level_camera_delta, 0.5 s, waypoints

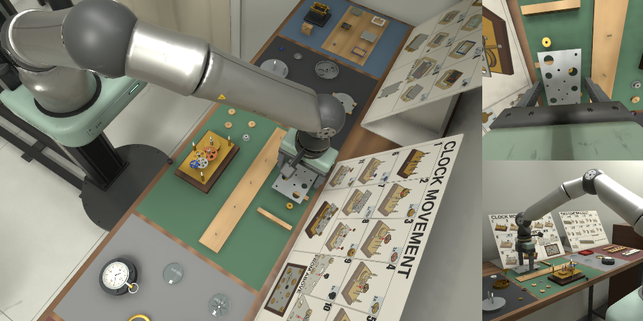R 145 710 333, -2 100 -2, -84 0 55, 86. Base. Camera 1586, 1 89 46, 100 -1 0

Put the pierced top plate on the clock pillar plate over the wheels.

R500505499499500500460 B501500500
